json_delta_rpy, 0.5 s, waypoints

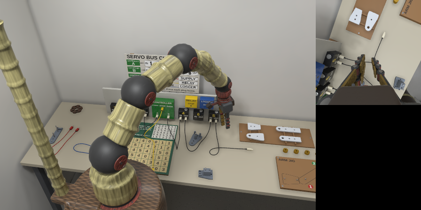R 679 -351 152, 8 -14 -99, -86 -50 0, 21. Base. Camera -543 -373 1264, 74 24 -63, 27 -96 -5

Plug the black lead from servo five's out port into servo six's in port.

{"arm": {"position": {"x": -14.3, "y": -97.5, "z": -50.0}, "rotation": {"roll": -0.5, "pitch": -0.1, "yaw": -20.1}}, "base": {"forward": 0.4, "left": -0.2, "turn_left": 0.0}}
